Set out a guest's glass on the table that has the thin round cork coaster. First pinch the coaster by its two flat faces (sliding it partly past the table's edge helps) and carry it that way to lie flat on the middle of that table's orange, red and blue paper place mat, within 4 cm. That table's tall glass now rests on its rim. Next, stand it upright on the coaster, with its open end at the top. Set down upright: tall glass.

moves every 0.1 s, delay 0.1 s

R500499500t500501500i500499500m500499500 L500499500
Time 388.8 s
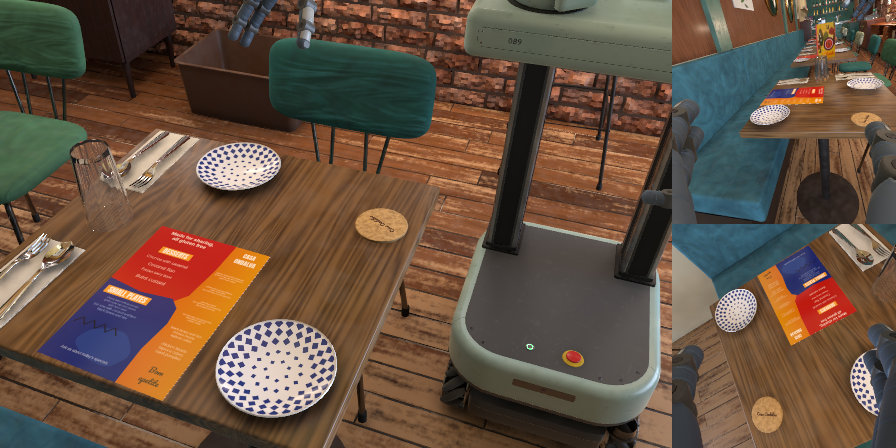C539 R474591467466573441432524569126t500425646i512574647m488574647e517552511 L591614387401507514516521597126t500575645i512426647m488426647e655603402

R497500498498500501500t500512500i500488500m500488500
R491502495496500502500
R482508490491501505500t500511499i500489499m500489499
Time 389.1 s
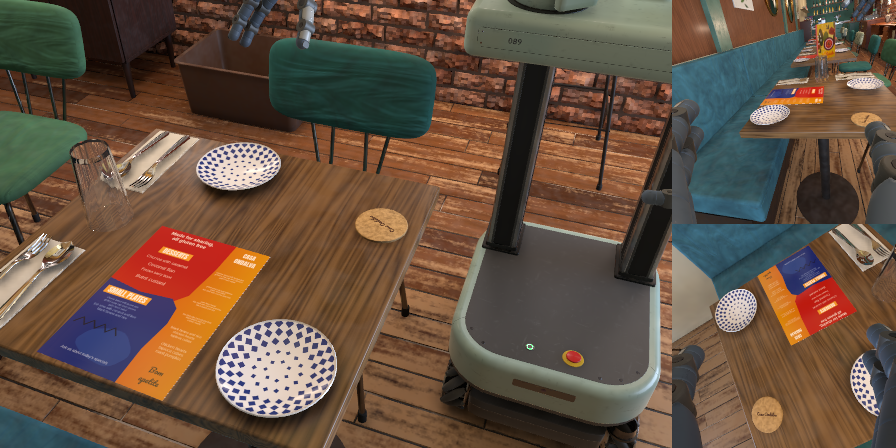C539 R473591467465572440432524569118t500432646i512567647m488567647e517553512 L591614387401507514516521597126t500575645i512426647m488426647e655603402

R474516485486502507500t500507499i500490499m500490499
R469527482481505509500t500506500i500489500m500489500
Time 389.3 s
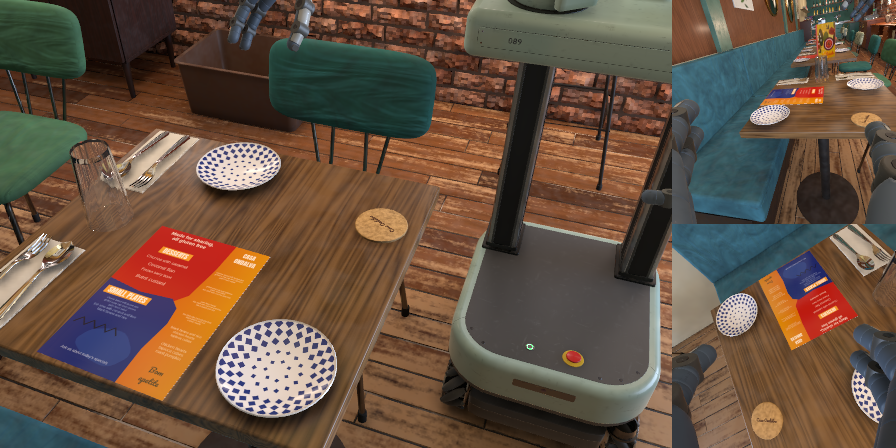C539 R470592465464569437431525568105t500438646i512560647m488560647e515556512 L591614387401507514516521597126t500575645i512426647m488426647e655603402

R468537480479508510500t500506500i500488500m500488500
R472548479479512510500t500506500i500488500m500488500
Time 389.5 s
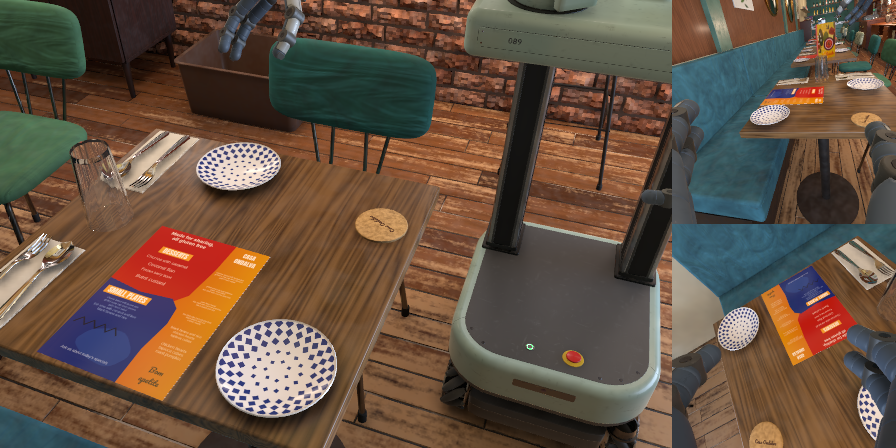C539 R465596462459560431431529566095t500442646i512554647m488554647e513565512 L591614387401507514516521597126t500575645i512426647m488426647e655603402

R479557477481515510500t500507500i500488500m500488500
R489565476485518509500t500508500i500488500m500488500
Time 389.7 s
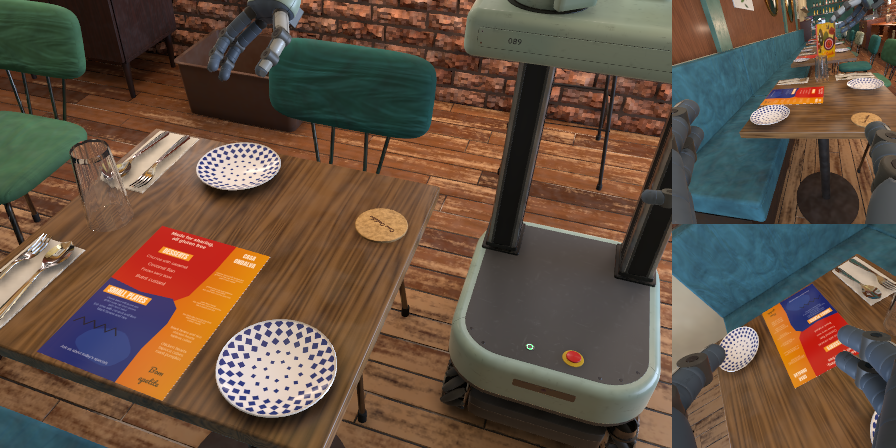C539 R460603458452550428433533567084t500445646i512547647m488547647e513576510 L591614387401507514516521597126t500575645i512426647m488426647e655603402

R499569475489519507500t500509500i500488500m500488500
R511571475494521506500t500509500i500488500m500488500
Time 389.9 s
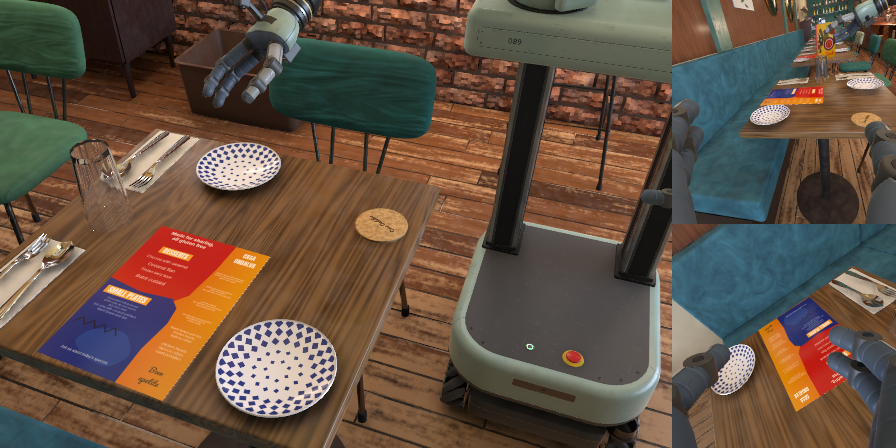C539 R458613455443541429438535570073t500450646i512540647m488540647e516587506 L591614387401507514516521597126t500575645i512426647m488426647e655603402

R522569475499521504500t500509500i500488500m500488500
R530561478503520503500t500509500i500488500m500488500
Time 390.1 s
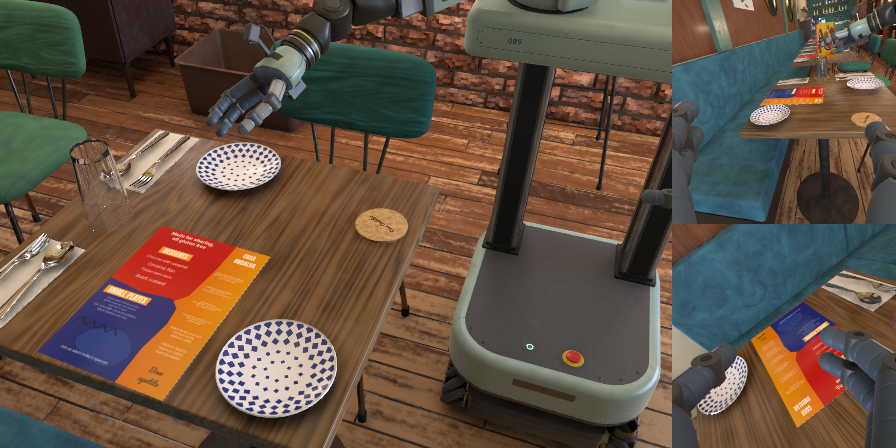C539 R459623450435536434444536575060t500455646i512533647m488533647e522597500 L591614387401507514516521597126t500575645i512426647m488426647e655603402

R533551483506518501500t500511500i500493500m500493500
R533542487508516500500t500512500i500495500m500495500
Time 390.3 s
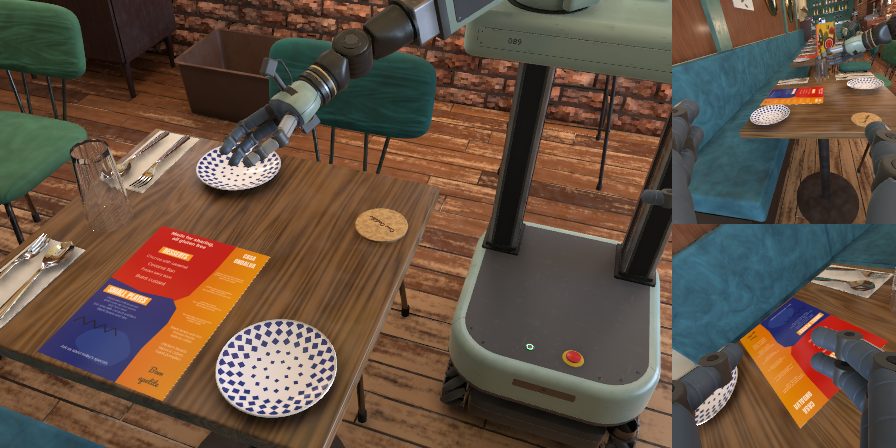C539 R463633447427536442452534581048t500461646i512526647m488526647e529603494 L591614387401507514516521597126t500575645i512426647m488426647e655603402

R535537491510516499500t500512500i500496500m500496500
R541536494514517497500t500512500
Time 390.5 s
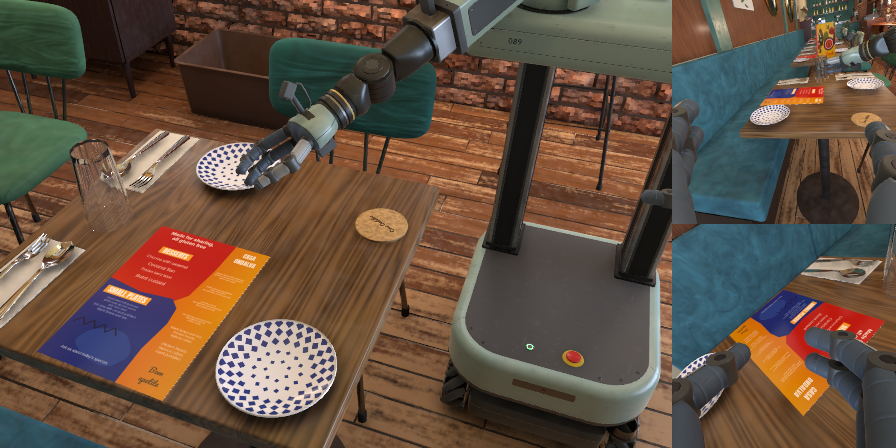C539 R468639445422538449459531586039t500468646i512524647m488524647e534607489 L591614387401507514516521597126t500575645i512426647m488426647e655603402

R546533498516517496500t500507498i500493498m500493498
R547527503518518494500t500504500i500499500m500499500
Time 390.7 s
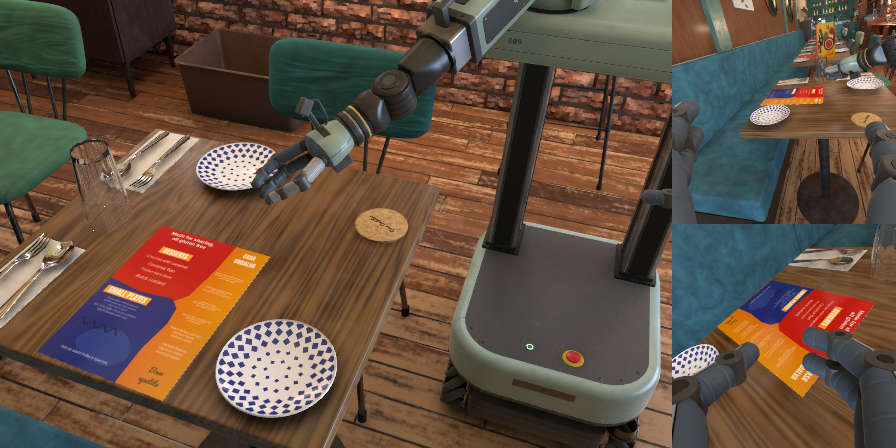C539 R474645444419542459468526591029t500475646i512521647m488521647e541609483 L591614387401507514516521597126t500575645i512426647m488426647e655603402

R546522509519517492500t500508497i500494498m500494498
R543517515519517490500t500501501i500502501m500502501
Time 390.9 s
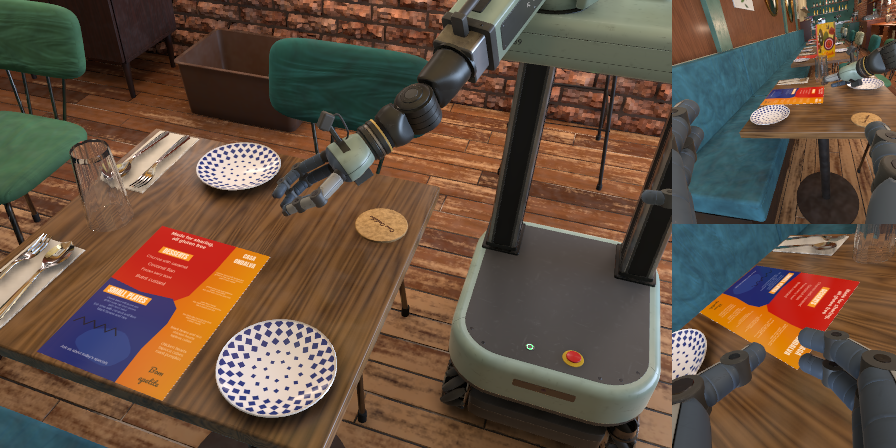C539 R481649444417548471477518596025t500477645i512519646m488519646e547609478 L591614387401507514516521597126t500575645i512426647m488426647e655603402

R540513520519516488500
R537510524519515487500
